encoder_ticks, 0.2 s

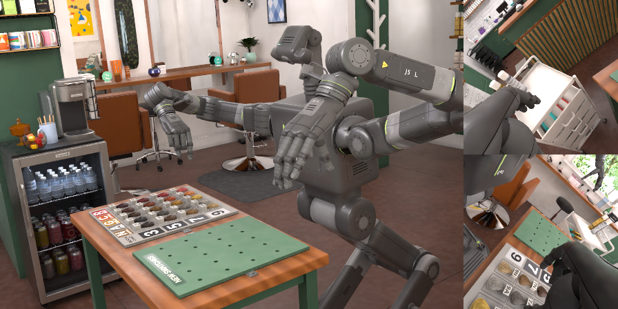R joints 99 86 -72 114 135 -85 -56, 327 -302 1026, 1 11 -99, 1 99 11, 41, tips 15 8 124, 15 85 126, 6 44 74, -10 40 66, -21 39 59. L joints 3 111 30 98 105 -76 19, 439 433 1149, 0 0 -100, -100 0 0, 96, tips 15 12 123, 21 -106 124, 4 -106 125, -13 -107 122, -28 -104 102. Torso joints 226. Base. Camera 1007 1127 1430, -50 -83 -26, -84 53 -8
3169,3028,1228,3342,3587,1082,1410,41,15,8,124,15,85,126,6,44,74,-10,40,66,-21,39,59,2077,3315,2388,3166,3239,1187,2264,96,15,12,123,21,-106,124,4,-106,125,-13,-107,122,-28,-104,102,226,0,0,2048

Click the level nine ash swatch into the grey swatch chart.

3197,3025,1264,3267,3610,986,1406,41,15,8,125,15,85,126,6,44,74,-10,40,66,-21,39,59,2077,3315,2388,3166,3239,1187,2264,96,15,12,123,21,-106,124,4,-106,125,-13,-107,122,-28,-104,102,226,0,0,2048
